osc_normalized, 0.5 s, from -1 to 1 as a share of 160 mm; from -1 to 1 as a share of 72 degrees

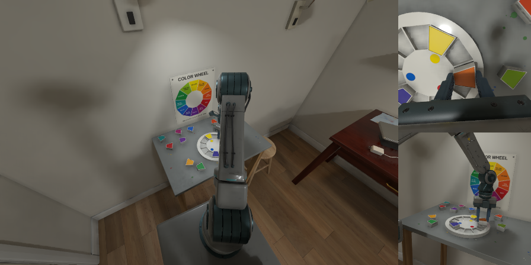R 534 -276 46, 0 1 -100, 57 -82 0, 40. Base. Camera -3 117 750, 63 -28 -72, -40 -92 0

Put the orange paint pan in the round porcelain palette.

[0.003, -0.004, -0.070, 0.000, 0.000, 0.000, 0.38, 0.000, 0.000, 0.000]
